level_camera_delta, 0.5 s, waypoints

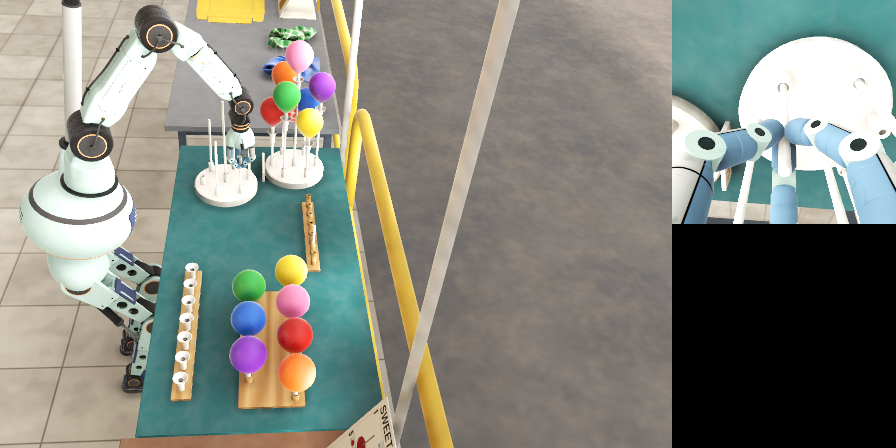R -216 1281 1783, -2 100 7, -96 -4 29, 3, tips 0 -9 146, 8 5 146, -9 5 146. Base. Camera 1435, 5 65 76, 100 -8 0

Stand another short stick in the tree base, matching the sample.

R502527499501500501497t500509495i487494493m513493492
